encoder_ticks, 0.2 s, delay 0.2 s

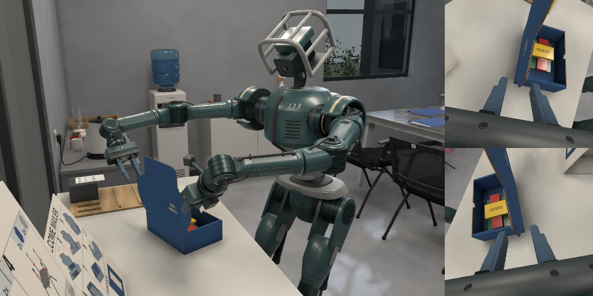R joints 87 38 -91 43 136 -86 -86, 600 -246 185, -4 71 -70, 100 0 -5, 36. L joints 84 29 -83 54 127 -75 -70, 603 109 185, -4 -71 -70, -100 0 5, 36. Torso joints 403. Base. Camera 1189 972 635, -61 -75 -26, -77 64 -2
3043,2477,1015,2540,3592,1070,1069,36,3007,2381,1099,2664,3492,1196,1248,36,403,0,0,2048

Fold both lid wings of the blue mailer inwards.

3012,2537,1021,2696,3571,1194,1095,0,2988,2383,1069,2733,3480,1290,1243,0,403,0,0,2048
